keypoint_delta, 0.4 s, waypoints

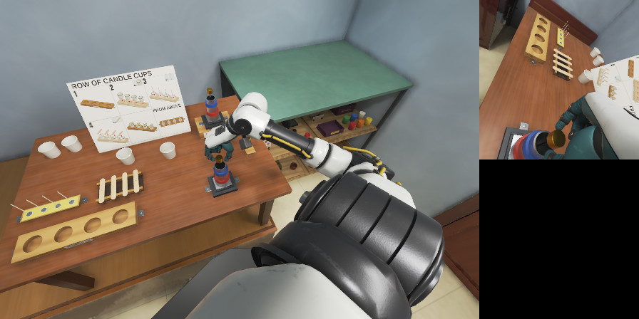R -69 547 433, 1 100 1, -100 1 1, 17, tips 15 24 124, 15 70 125, 6 42 72, -10 40 64, -22 39 58. Base. Head -45 52. Camera 721, 0 79 62, 100 0 0

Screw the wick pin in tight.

R499499503494501522501500473t500500500i500499500m500501501r500500502l500500501 B500500500
